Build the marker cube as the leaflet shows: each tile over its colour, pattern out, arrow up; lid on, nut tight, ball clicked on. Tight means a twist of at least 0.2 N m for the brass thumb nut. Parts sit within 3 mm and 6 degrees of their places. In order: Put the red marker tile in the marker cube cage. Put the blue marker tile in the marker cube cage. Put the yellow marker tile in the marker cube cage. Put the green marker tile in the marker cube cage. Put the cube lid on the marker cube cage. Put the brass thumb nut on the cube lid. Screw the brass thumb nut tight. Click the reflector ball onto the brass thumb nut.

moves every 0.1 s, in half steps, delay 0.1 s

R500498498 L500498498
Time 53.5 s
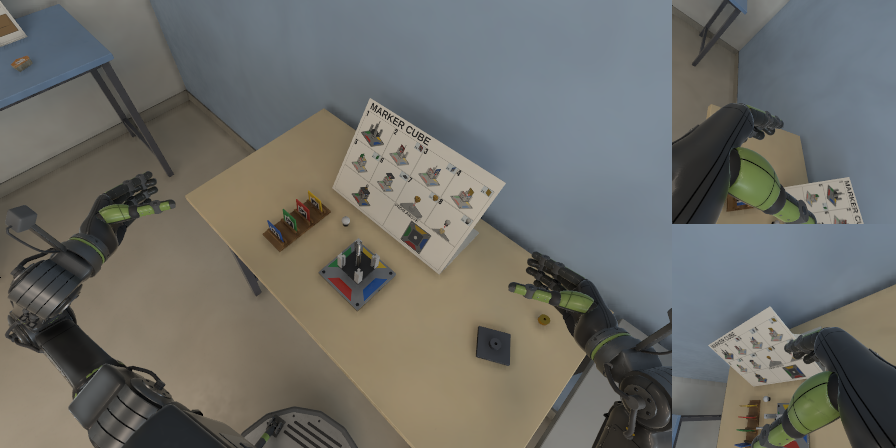C556 R575635318426519565566541563096t515488623i521606624m504606625r487607622l472604602e583678226 L416626354577512562563474427096t515512623i521394624m504394625r487393622l472396602e350673312

hold
Li501500500r500511501l500502501
Li502500500m501500500r500542494l502524507
Li502500500m502500500r502563467l506554496
Lr503549448l507560468
Ll505537455
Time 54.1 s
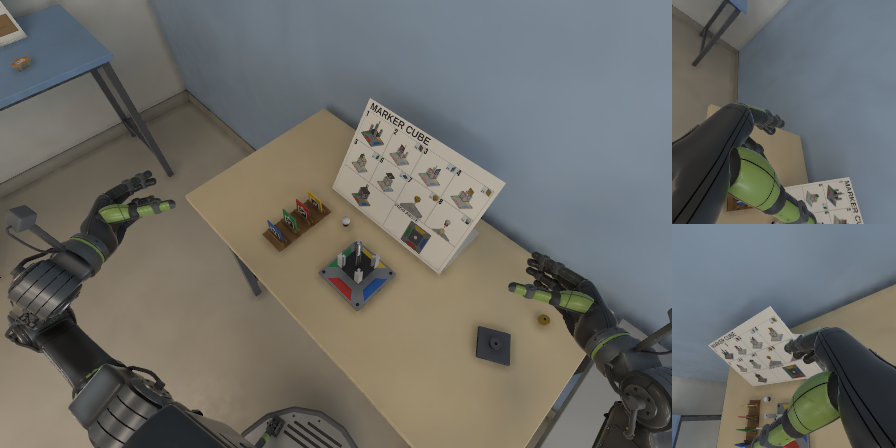C556 R575635318426519565566541563096t515488623i521606624m504606625r487607622l472604602e583678226 L416626354577512562563474427096t515512623i523395624m505394625r489451601l476440605e350673312

Ll501510466
hold
Lr500500498l500498495
Lr500499496l501499497
Ri501500500r500489501l500498501
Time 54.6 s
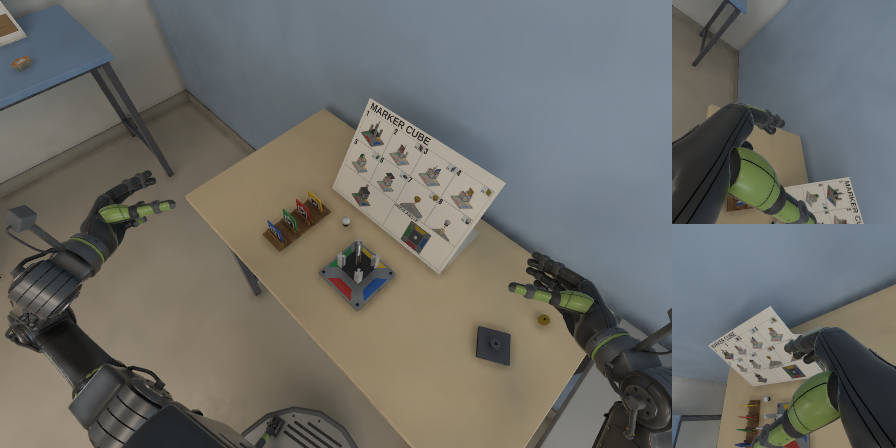C556 R575635318426519565566541563096t515488623i521606624m504606625r487607622l472604602e583678226 L416626354577512562563474427096t515512623i523394624m506394625r490460569l478461561e350673312

Ri502500500m501500500r500458494l502476507 Lr500500498l500500499
Ri502500500m502500500r502437467l506446496 Lr500500499
Rm502500500r503451448l507440468
Rl505463455
Rl501490466
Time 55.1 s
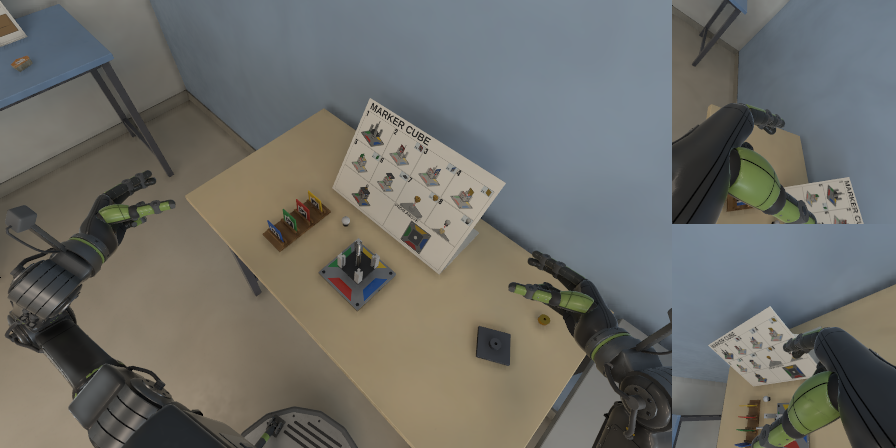C556 R575635318426519565566541563096t515488623i523605624m506606625r490540579l478540585e583678226 L416626354577512562563474427096t515512623i523394624m506394625r490460566l479461560e350673312

hold
Rt500501500i500499500m500499500r500501495l500501494 Lt500499500i500501500m500501500
R500496498t500512501i500485501m500488500 L500496498t500488501i500515501m500512500
R500492498t500512501 L500490498
R500490500t500514501i501488500m500488500 L500490498t500486501i501512500m500512500
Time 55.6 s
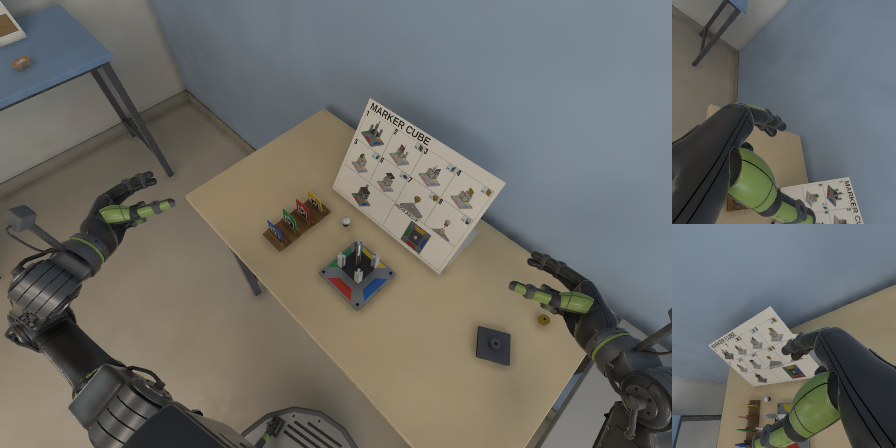C556 R575635318426519565566541563087t515495624i523595626m506599625r490540566l479539560e583678226 L416625354577512562563474427087t515505624i523405626m506401625r490460566l479461560e350673312

Rt500513500i501489500m500488500 Lt500489500i501511500m500512500
R500498498t500513500i500488500m500488500 Lt500488500i500512500m500512500
Rt500513500i500488500m500488500 Lt500488500i500512500m500512500
Rt500511500i500488500m500488500 Lt500488500i500512500m500512500
Rt500510500i500488500m500488500 Lt500490500i500512500m500512500
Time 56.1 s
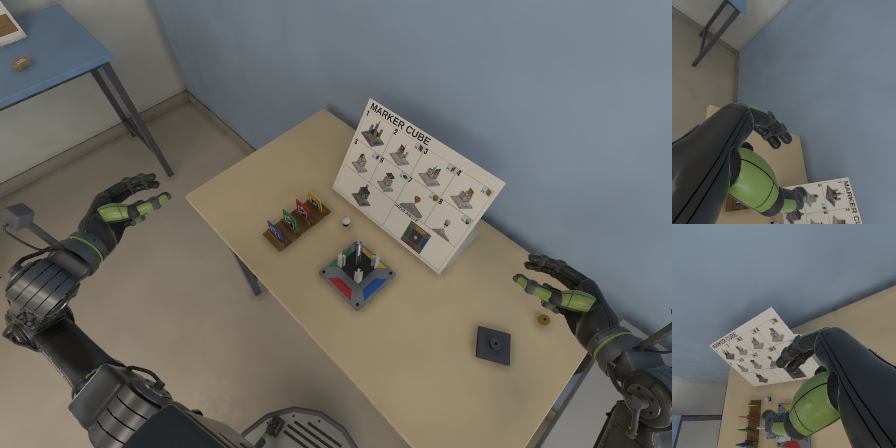C556 R575634318426519565566541563048t515515625i524577625m506580625r490540566l479539560e583677226 L416625354577512562563474427050t515486625i524423625m506420625r490460566l479461560e350672312

Rt500509500i500489500m500488500 Lt500491500i500511500m500512500
R500498498t500509500i500494500m500495500 L500496498t500490500i500506500m500505500
Rt500503500i500497500m500494500 Lt500497500i500503500m501505500
Rt500504500 Lt500496500m501504500
Rt500503499i500498499m500497499 Lt500497499i500502499m500502499
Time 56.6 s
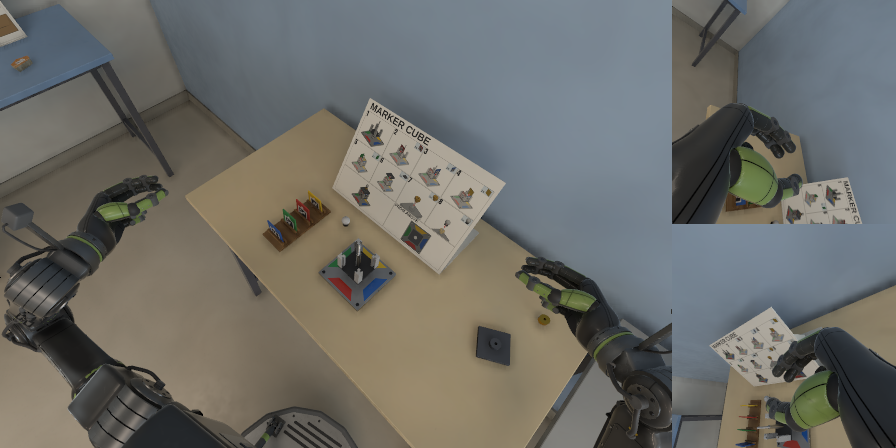C556 R575634318426519565566541563024t515527625i524565626m506566626r490540566l479539560e583677226 L416624354577512562563474427025t515474625i524435626m506433626r490460566l479461560e350672312

Rt501509498i499495499m500496498r500500497l501501498 Lt501491498i499505499m499504499r500500498l500500498
R500496498t500501500i500501500m501500500r499500500l500501500 L500496498t500497500i500501500m500502500r500500499l501500500
R500490498i500502501m500501501r500500501e500492500 L500490498t500495499i500502500m500503499r500500499l500500499e500492500
R500478498l500500501e500480500 L500478498t499503501i500497501m500499501r500500501l500500501e500480500
R500464498e500466500 L500464498e500466500
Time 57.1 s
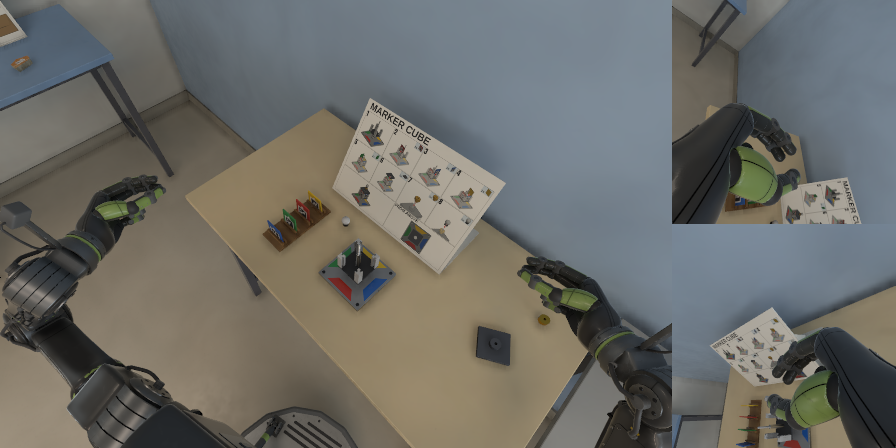C556 R575633318426519565566541563019t515530624i524564626m506564625r490540566l478540559e583676226 L416623354577512562563474427014t515467623i524439625m506438624r490460565l479461559e350671312

R500452498e500456502 L500454498m500498501e500454500
R500446498e500452504 L500448498i500499500e498448500
R500452498e500456502 L500452498e498452500
R500460498e500460500 L500456498e500458500
R502460498e500460498 L500458498e500460500
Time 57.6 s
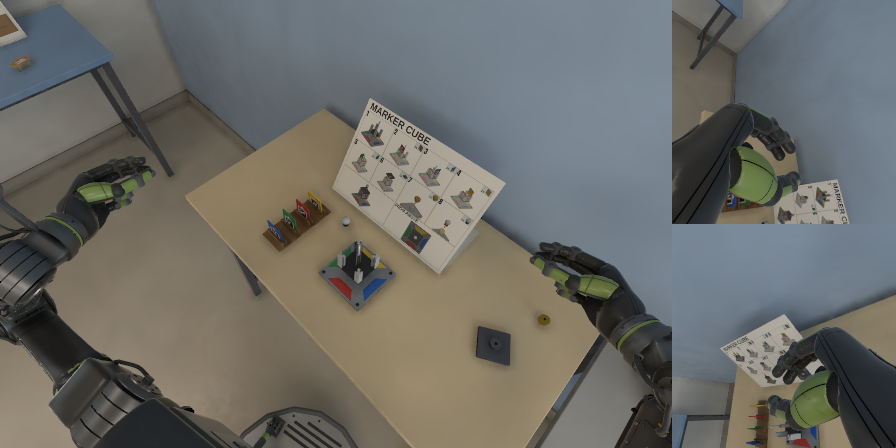C556 R575620318426519565566541563020t515530624i524564626m506564625r490540566l479539560e584665227 L416611354577512562563474427020t515471624i523436626m506436626r490460566l479461560e349659312

R500456498e500458500 L500458498e500460500
R500458498e500460500 L500460498e500462500
R500460498e500462500 L500458498e500462500
R500460498e500462500 L500460498e500462500
R500462498e500464500 L500462498e500464500
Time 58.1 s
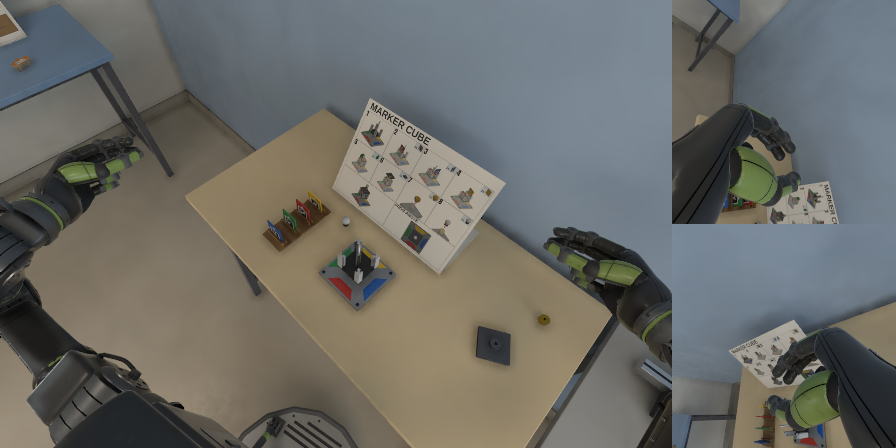C556 R575610318426519565566541563020t515530624i524564626m506564625r490540566l479539560e584654227 L416600354577512562563474427020t515471624i523436626m506436626r490460566l479461560e349648312

R500464498e500464500 L500464496e500466500
R500462498e500464498 L500462496e500464500
R500462496e500464498 L500462496e502466500
R500470496e498470494 L500470498e502476500
R498484498e500480494 L500484498
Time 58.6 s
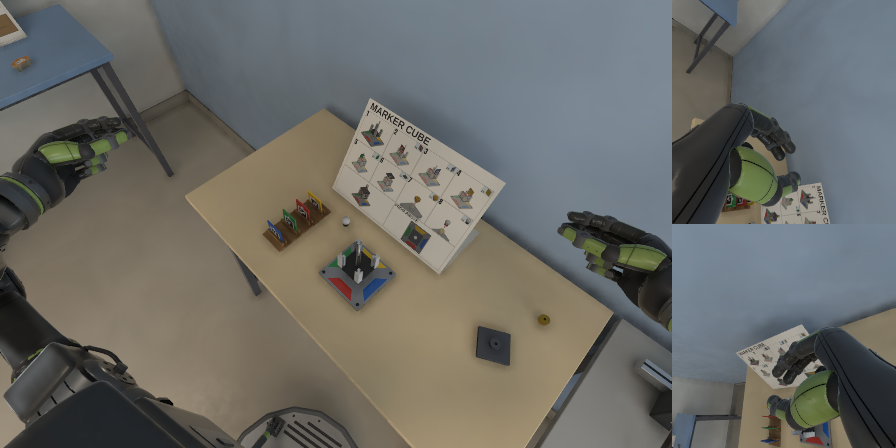C556 R575600318426519565566541563020t515530624i524564626m506564625r490540566l479539560e584644227 L416590354577512562563474427020t515471624i523436626m506436626r490460566l479461560e349638312

R498494498e500496498
L498498496
hold
R500496496
hold
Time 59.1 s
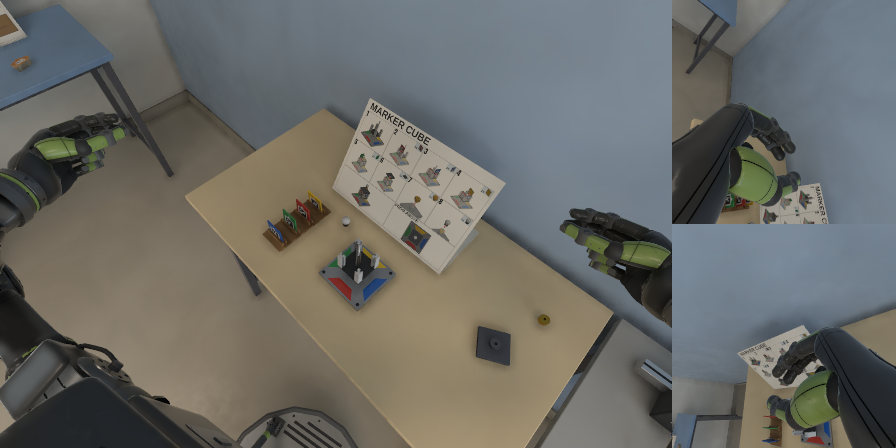C556 R575599318426519565566541563020t515530624i524564626m506564625r490540566l479539560e583642226 L416589354577512562563474427020t515471624i523436626m506436626r490460566l479461560e350637312

B504502502
B513509508
B525517517
B536525524
B544530528
